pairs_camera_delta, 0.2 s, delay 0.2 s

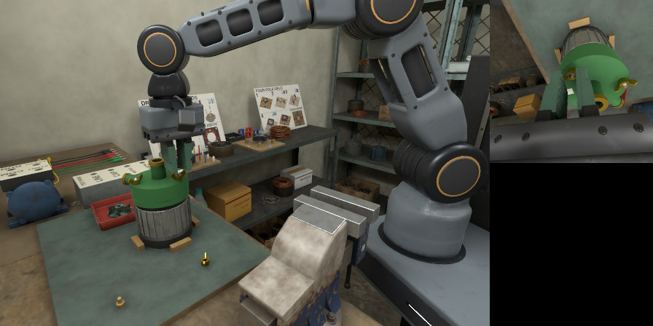R -122 0 499, 2 94 34, -81 21 -55, 15. Base. Camera 1259, -2 -94 -34

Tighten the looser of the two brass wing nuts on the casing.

position x=+0 y=+0 z=-1 rotation rx=-1.0 ry=-50.9 rz=-18.8 | base forward=+0 left=+0 turn_left=+0.0
